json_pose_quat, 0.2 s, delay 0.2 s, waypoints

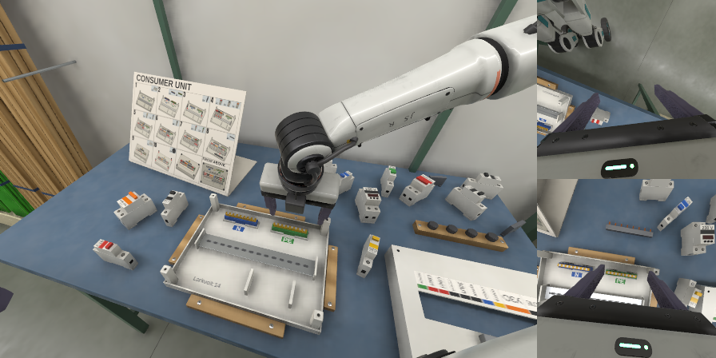R 435 -184 79, 28 -18 -94, -53 -85 0, 100. L 360 354 163, 0 0 -100, 0 100 0, 128. Base. Camera 150 -25 472, 71 -23 -67, -30 -95 0
{"right": {"position": [0.435, -0.184, 0.079], "rotation": [0.047, 0.947, -0.273, 0.163], "gripper": 0.100}, "left": {"position": [0.360, 0.354, 0.163], "rotation": [0.000, 0.000, -1.000, 0.000], "gripper": 0.128}, "base": [0.000, 0.000, 0.000]}

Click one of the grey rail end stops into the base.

{"right": {"position": [0.407, -0.276, 0.104], "rotation": [0.035, 0.964, -0.224, 0.137], "gripper": 0.064}, "left": {"position": [0.359, 0.353, 0.163]}}
